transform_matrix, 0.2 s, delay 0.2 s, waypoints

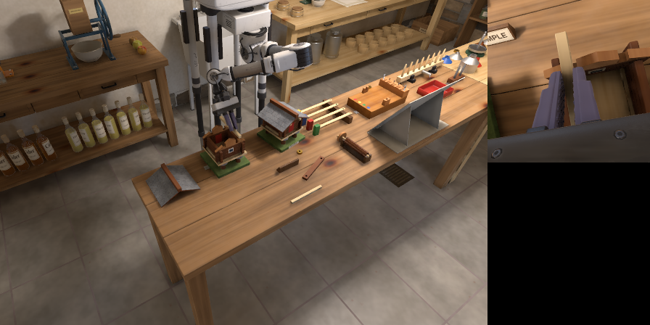R 560 -313 1018, 60 0 -80, 1 -100 0, 11. Base. Camera 1518 -877 1873, -61 39 -69, 54 84 0
matrix: 0.798 0.006 0.602 0.560 0.006 -1.000 0.002 -0.313 0.602 0.002 -0.798 1.018; gripper: 0.011
base: 0.000 0.000 0.000

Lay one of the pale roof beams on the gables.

matrix: 0.797 -0.003 0.604 0.561 -0.001 -1.000 -0.003 -0.317 0.604 0.002 -0.797 1.018; gripper: 0.000
